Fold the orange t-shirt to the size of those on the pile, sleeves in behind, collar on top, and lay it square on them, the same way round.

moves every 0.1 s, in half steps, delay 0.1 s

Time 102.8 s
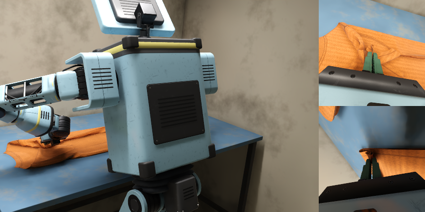C515 R466653690450575544541565436005e560576674 L380650600450562561577499564003e363580514

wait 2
R502500496 L504500495
R505500493 L508500491
R510500490 L511500487
R511500487 L513500486
R511500487 L515500482
R511500487 L515500482
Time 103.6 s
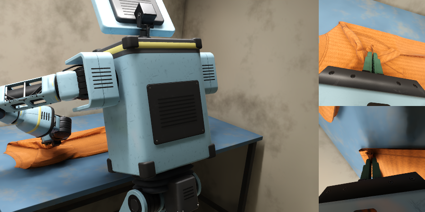C515 R468653688450575544541565436005e562576674 L382650597450562561577499564003e364581513

R510500485e517518490 L515502482e501502497
R511500487e525532483 L514502485
R512502489e526534481 L513500486
R508500491e519526485 L509500488
Re511516491
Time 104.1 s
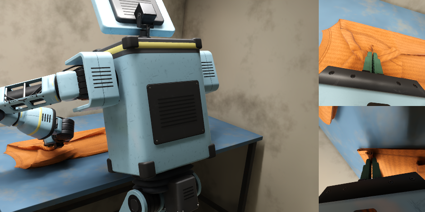C515 R471653684450575544541565436005e567581671 L386650593450562561577500564003e364582511

hold
hold
hold
L502500499
hold
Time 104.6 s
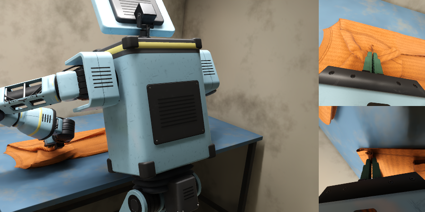C515 R471653683450575544541565436005e568583670 L387650592450562561577500564003e364582511

hold
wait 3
R502498499500500500509 L500500500500500500513
R502496499500500500519 L500500500500500500529
R503496498498500497500
R504496495494500494503 L500500500500500500519
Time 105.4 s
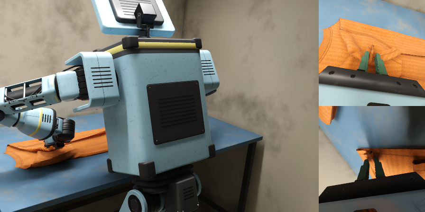C515 R471653683450575544541565436023e569583670 L387650592450562561577500564025e364582511

R507498492492498493500
R507500489489498493500
R510502485488498491500 L501498497495500496500
R513502483487496489500 L502496496492500493500
R517502481486496487500 L504492495489500493500
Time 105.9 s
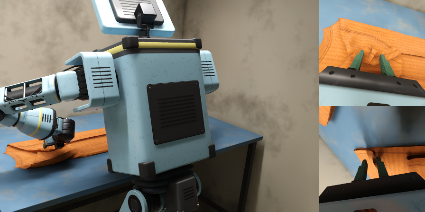C515 R473653681455581537546557431026e569581670 L387650592451563560577500563044e364582511

R517500481486498487500 L505492493488500491500
R518498478486498487500 L505490493488500491500
R518492478486498487500 L505486493489500493500
R516484479484496488500 L505486493491500492500
R512476481483496487500 L506484494490500490500
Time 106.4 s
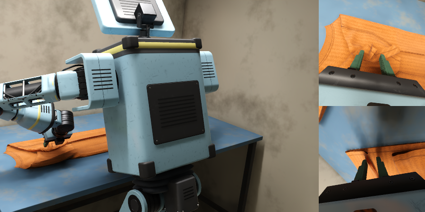C515 R478652675465591523554540426026e569576671 L389647590457573553577500563044e363577510

R509468483482496485500 L506484494488500491500
R505464485483496487500 L503486494489500493500
R503476494490498490500 L502492496
R501492497 L500496500
hold
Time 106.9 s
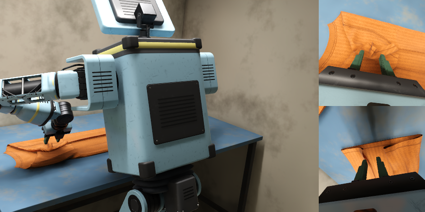C515 R480645671474596510559524423026e568573673 L390644589462580547577500563044e362573510

R500500500
L500500500499500498497
L494496506495500496500e498484508
L489494513492500493495
L487492521487500489500
